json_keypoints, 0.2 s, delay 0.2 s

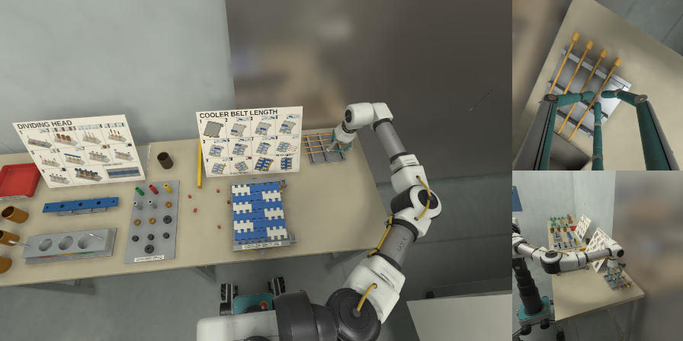R 686 -433 35, 16 0 -99, -99 -3 -16, 17, tips 0 -15 200, 13 7 199, -13 7 200. Base. Head -6 60. Camera 70 -17 993, 49 -4 -87, -10 -99 -1
{"arm": {"points": [666.8, -433.6, 153.1, 704.4, -432.5, 37.7, 668.3, -433.7, 31.7], "thumb": [0.0, -14.8, 199.7], "index": [12.7, 7.1, 199.4], "middle": [-12.8, 7.5, 199.7]}, "base": [0.0, 0.0, 0.000], "head": [-0.100, 1.050]}

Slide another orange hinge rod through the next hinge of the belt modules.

{"arm": {"points": [668.1, -433.6, 142.6, 705.9, -432.6, 27.3, 669.8, -433.7, 21.2], "thumb": [0.0, -14.4, 199.4], "index": [12.8, 7.0, 199.3], "middle": [-12.6, 7.8, 199.7]}, "base": [0.0, 0.1, 0.000]}
